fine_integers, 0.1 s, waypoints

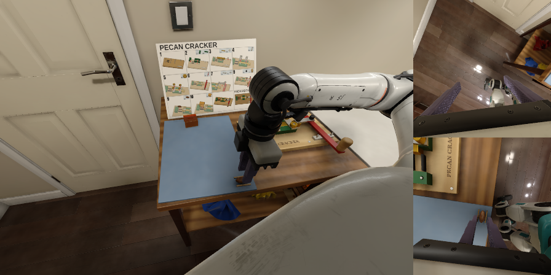R 290 -251 56, 0 0 -100, -93 36 0, 29. L 347 349 190, 0 0 -100, 33 -94 0, 128. Base. Head -29 46. Camera 140 -40 445, 61 -34 -72, -49 -87 0
29016,-25059,5567,17776,-25885,4,2900,34694,34936,19033,30938,5326,28,12800,0,0,0,-5148,8013

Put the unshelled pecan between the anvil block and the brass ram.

29028,-25054,4829,17787,-25890,-3,2900,34734,35032,19041,30931,5323,66,12800,-10,-4,-1,-5064,8002
